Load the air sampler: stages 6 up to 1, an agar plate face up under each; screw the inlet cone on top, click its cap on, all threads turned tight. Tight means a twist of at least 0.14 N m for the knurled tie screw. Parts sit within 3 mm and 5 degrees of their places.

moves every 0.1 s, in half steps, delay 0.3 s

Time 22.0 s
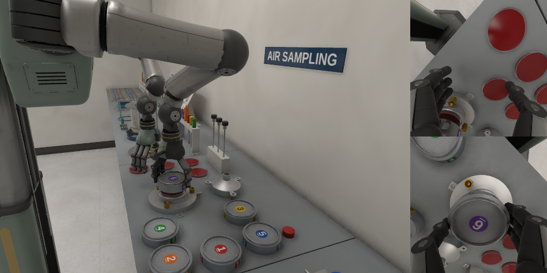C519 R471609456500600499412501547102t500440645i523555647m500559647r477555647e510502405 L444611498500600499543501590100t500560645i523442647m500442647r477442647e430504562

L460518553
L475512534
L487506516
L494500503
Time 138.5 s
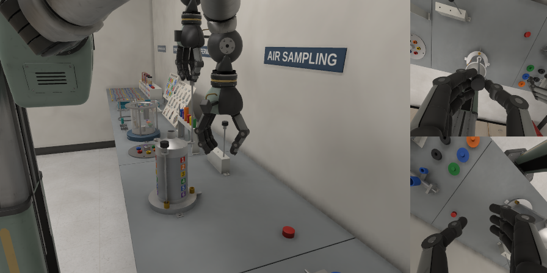C519 R509557402500600500409500541042t500469645i523529647m500529647r477528646e499463333 L489520463500600502551502414021t500519645i523488645m500480647r477486645e443429519

L496512501
L496528501e510510498
L496552501
L496570501
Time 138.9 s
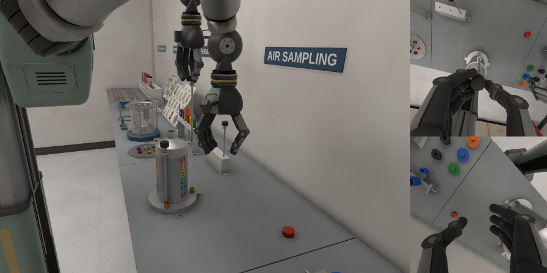C519 R509557402500600500409500541042t500469645i523529647m500529647r477528646e499463333 L489520463500600502551501414021t500519645i523488645m500480647r477486645e443430519

L497580503
L499582501
L496582501
L494580500
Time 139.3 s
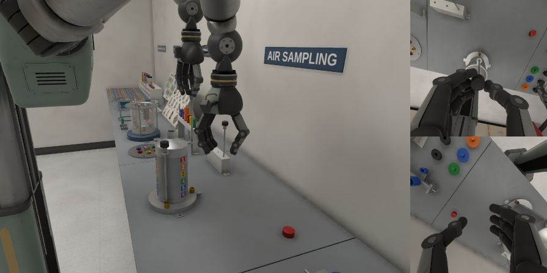C519 R509557402500600500409500541042t500469645i523529647m500529647r477528646e499463333 L489533463500600502551502414021t500519645i523488645m500480647r477486645e448434519

L496574501e530540493
L496564501
L497544500
L499524501
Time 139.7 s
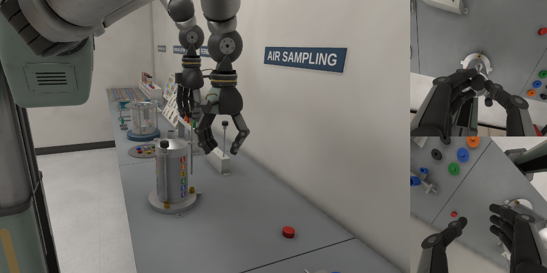C519 R509557402500600500409500541042t500469645i523529647m500529647r477528646e499463333 L489552463500600502551502414021t500519645i523488645m500480647r477486645e455445519

L497508503
hold
hold
L497498500
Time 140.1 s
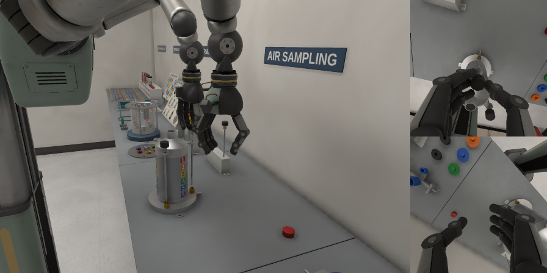C519 R509557402500600500409500542042t500469645i523529647m500529647r477528646e499463333 L490561463500600502551502414021t500519645i523488645m500480647r477486645e459451518

hold
L497498500
hold
L497498500
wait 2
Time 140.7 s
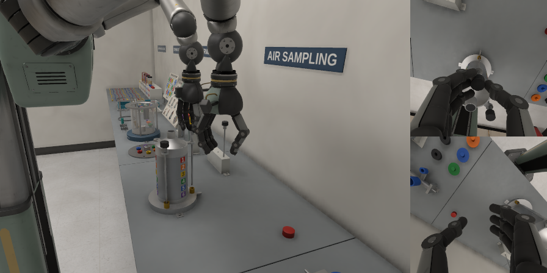C519 R509557402500600500409500541042t500469645i523529647m500529647r477528646e499463333 L489561463500600502551502414021t500519645i523488645m500480647r477486645e459451518

L497504500
L497512500
L496516501
L497518503
L499514501
L497510500499504499500
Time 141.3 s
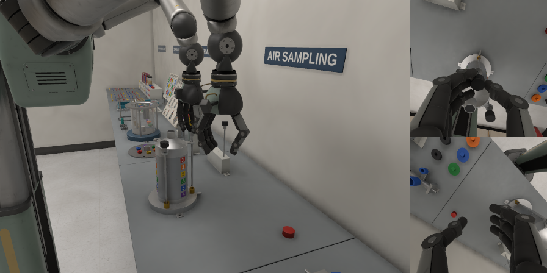C519 R509557402500600500409500541042t500469645i523529647m500529647r477528646e499463333 L489562462500600502551502414021t500519645i523488645m500480647r477486645e460452518

L496504501499524499500
L494500503500548500500
L496498501500576500500t500497499m500511496
L494498503500598500500e493474485
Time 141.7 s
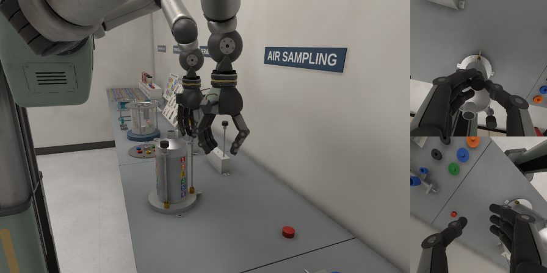C519 R509557402500600500409500541042t500469645i523529647m500529647r477528646e499463333 L490566462500600502550501413021t500519645i523488645m500480647r477486645e461454518

L496498504499608499500
L497498503499610499500
L499498504500610500500t500496499m500509497
L499498504500606500500t500497499m500507498e493478485
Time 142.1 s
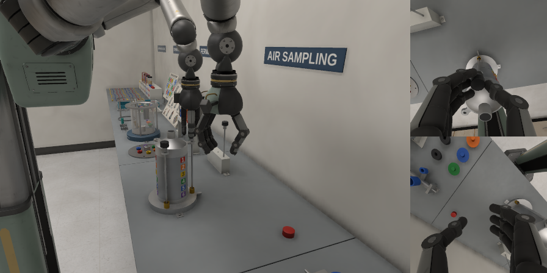C519 R509557402500600500409500541042t500469645i523529647m500529647r477528646e499463333 L489566463501600502498502400021t500519645i523488645m500480647r477486645e460450516

L497498503499588501500t500499500m500502500
L499498501499564501500t500501500m500499500
L499498501499534499500i500499500r500499500
Lt500501500i500498500r500498500
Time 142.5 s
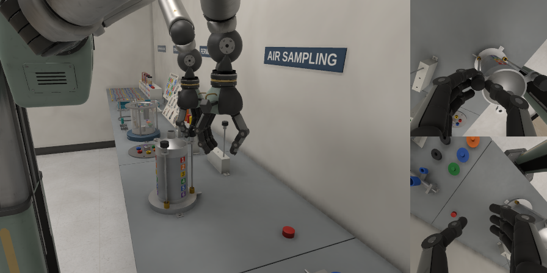C519 R509557402500600500409500541042t500469645i523529647m500529647r477528646e499463333 L489566464502600500425502433022t500519645i523488645m500480647r477486645e458445513

Lt500501500m500499500
R496498501 Lt500503500i500496500m500497500r500496500
Lt500506500i500491501m500494499r500492501
Li500490501m500496499r500492501
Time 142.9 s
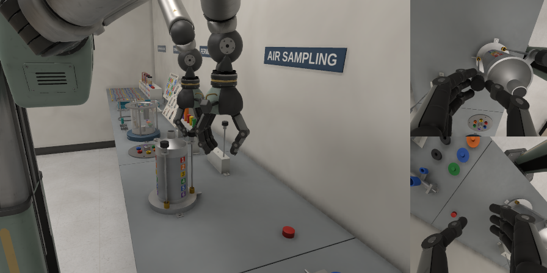C519 R509557402500600500409500542042t500469645i523529647m500529647r477528646e499463333 L489566464502600499409502459025t500521645i523487645m500478648r477486645e457444512

Li500492501m500499499r500493501
Lm500501500
L496500501500488500500
L497500500501466501500i500498500m500501500
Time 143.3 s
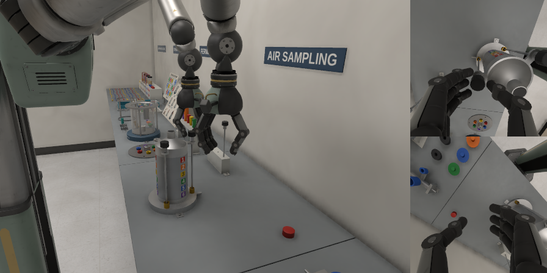C519 R509557402500600500409500541042t500469645i523529647m500529647r477528646e499463333 L489566464502600499409502459033t500525645i523480646m500474647r477479646e457444512

L499498501501436501500i500499500
L499498501500408500500e507518510
L497500500500392500500
L497500500500388500500
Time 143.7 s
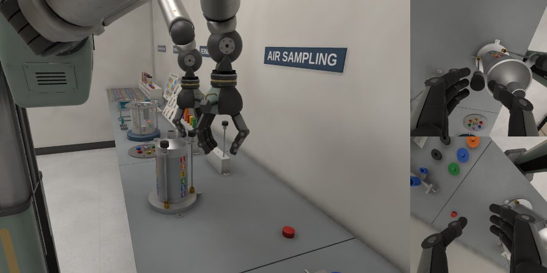C519 R509557402500600500409500541042t500469645i523529647m500529647r477528646e499463333 L489566464502600500415501448034t500527645i523476646m500474647r477476646e458444513

L497498500500390500500
L499498501500388500500
L497500500501388499500e507524510
L497500500501388499500
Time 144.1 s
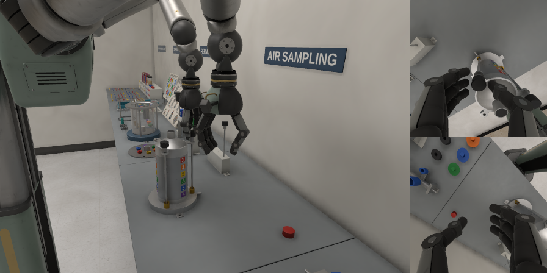C519 R509557402500600500409500542042t500469645i523529647m500529647r477528646e499463333 L489567464501600500475501403034t500527645i523475646m500474647r477476646e459449516

L499498499500388500500
L497498500500388500500
L497498503500388500500e504524513
L499498501500390500500
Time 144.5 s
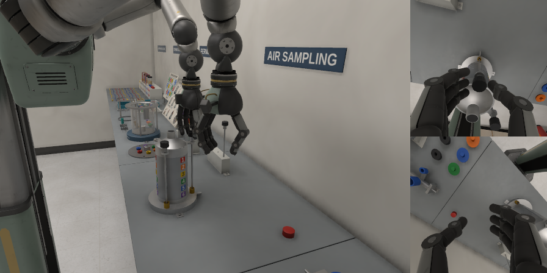C519 R509557402500600500409500541042t500469645i523529647m500529647r477528646e499463333 L490566464501600501556501417034t500527645i523475646m500475647r477476646e461455519

L499500499500388500500
L497500500500388500500
L497498500501388499500e503522511
L497498500501388499500
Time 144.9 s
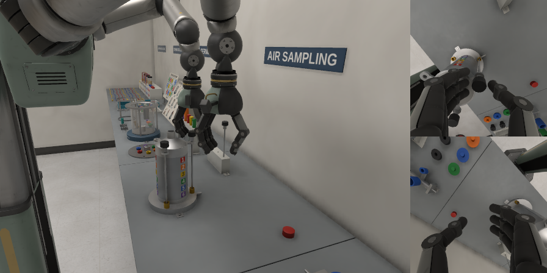C519 R509557402500600500409500541042t500469645i523529647m500529647r477528646e499463333 L490566464499600501599501488034t500527645i523475646m500475647r477476646e462461522

L499500501501388499500e501502499
L499500501500388500500e499496501
L497498500500386500500
L497498500501386499500e501502499
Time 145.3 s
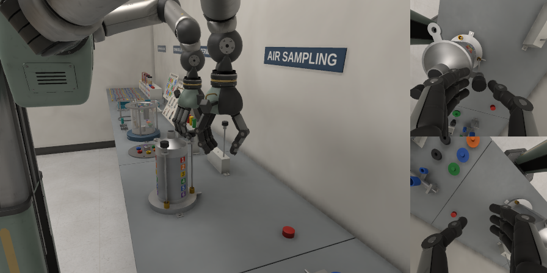C519 R509557402500600500409500541042t500469645i523529647m500529647r477528646e499463333 L490566463499600500574500567034t500527645i523475646m500475647r477476646e462466525

L499498501501388499500t500496500i500503500m500504500r500503500e500494497
L497498500500390500500t500493500i500507500m500507500r500506500e500498500
L496500501500402500500t500490500i500510500m500510500r500510500e500496497
L497498503501422499500t500497499i500501500m500502500r500501500
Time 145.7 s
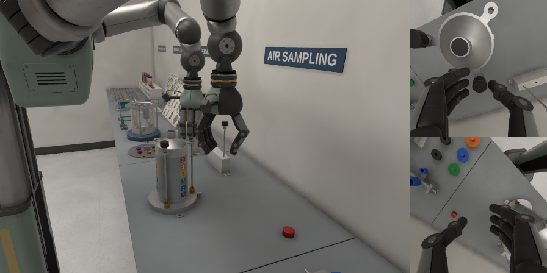C519 R509557402500600500409500542042t500469645i523529647m500529647r477528646e499463333 L490567463500600500497500600034t500527645i523475646m500475647r477476646e462466525

L497498500t500490496i500502498m500503498r500502498
L497500500499516499500t500482492i500506497m500508496r500506497e500494494
L497498500497562500500t500477489i500510496m500512495r500510496
L499496499499592501500
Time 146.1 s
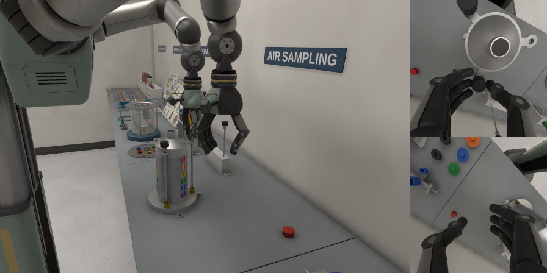C519 R509557402500600500409500541042t500469645i523529647m500529647r477528646e499463333 L490566464500600501431499573024t500522645i523482647m500480647r477482646e462466525

L500496497500610500500t500478490i500507498m500516495r500507498
L500496494499616499500m500518494
L497496494499616499500m500519494
L497496494500616500500i500502500r500502500
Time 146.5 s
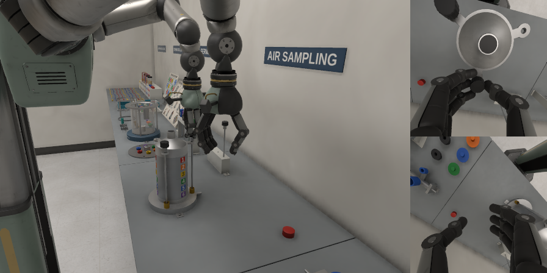C519 R509557402500600500409500541042t500469645i523529647m500529647r477528646e499463333 L490567464499600500461500592021t500517643i523490643m500479646r477489643e462463524

L497496494500618500500t500480491i500501500
L494496494499616501500e497472480
L494496494500616500500t500481492i500499500m500519494r500499500e497470477
L493496496500618500500t500482493i500499501r500499501e497472477
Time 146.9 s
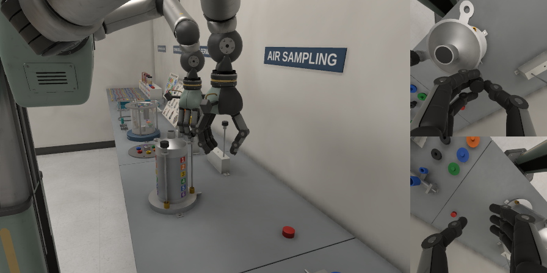C519 R509557402500600500409500541042t500469645i523529647m500529647r477528646e499463333 L490567464500600500545500589020t500517643i523494642m500479646r477493642e461459522

L493496499499616501500t500483493m500518495r500498501e496474482
L493498499497616500500i500499501
L493498499499618499500t500484493i500499500m500517494
L493498501500616500500t500485494m500517495r500499501e494472475
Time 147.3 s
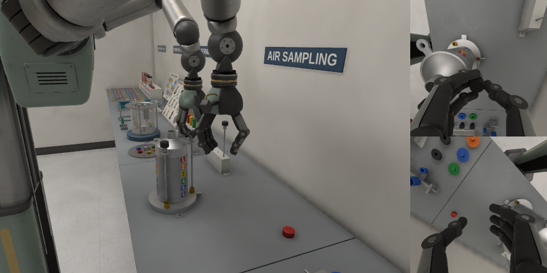C519 R509557402500600500409500542042t500469645i523529647m500529647r477528646e499463333 L491567464500600501597500523020t500517644i523494642m500478647r477494642e461453518

L493498501500614500500t500486495i500498501r500498501
L494498503500618500500t500487495m500516495
L494498503500616500500t500485494i500500501m500518494r500501500e494474475
L496498504499616499500t500486495r500501500
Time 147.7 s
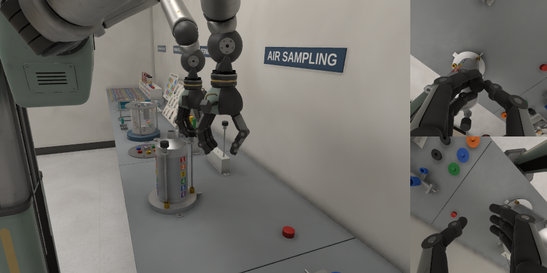C519 R509557402500600500409500542042t500469645i523529647m500529647r477528646e499463333 L491567463500600500581500441021t500517644i523492643m500478647r477492643e459448514

L496498504497614500500m500517495
L497498506499614501500t500487495r500499500e500500500
L499498504500616500500t500488495i500499500
L499498504499614499500t500489496m500516496r500498501
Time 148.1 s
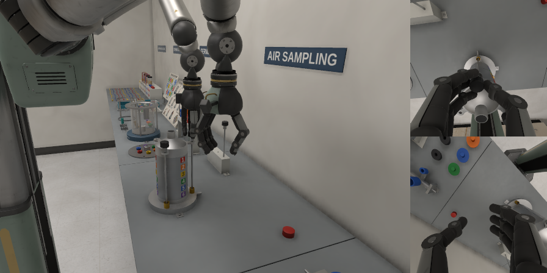C519 R509557402500600500409500542042t500469645i523529647m500529647r477528646e499463333 L490567463500600500507500400021t500517644i523492644m500478647r477492644e458442508

L499498504499602499500t500494498m500508498r500499500
L500498503500580500500t500499500i500501500m500499500r500501500
L500498503500538500500t500500499i500501500r500501500
L500500503500486500500i500499500m500499500r500499500
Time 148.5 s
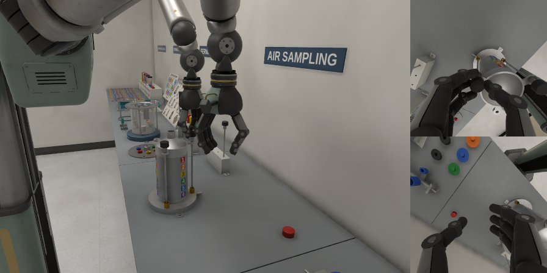C519 R509557402500600500409500541042t500469645i523529647m500529647r477528646e499463333 L490567463500600500429500430021t500518645i523491644m500479647r477491644e457440506

L500500503500440500500t500500499i500498500m500499500
L499498501500408500500m500498500r500498500
L499498501501392499500t500504500i500494501m500495500r500494501
L499498501501388499500t500507500i500488502m500494500r500488502
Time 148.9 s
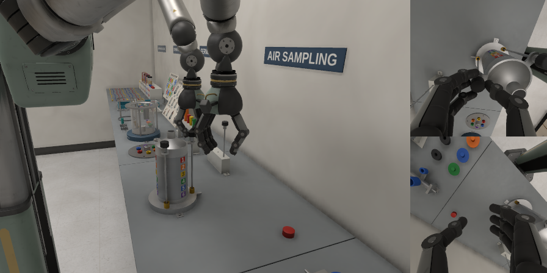C519 R509557402500600500409500541042t500469645i523529647m500529647r477528646e499463333 L490567463500600500412500452024t500520645i523492644m500477647r477491644e457439504

L497498500501386499500t500508500i500487502m500496499r500488502e507524524
L496500499500386500500t500504500m500499499r500491501
L496500501500388500500i500494501m500502499r500494501
L496498501500388500500m500503500e506524520
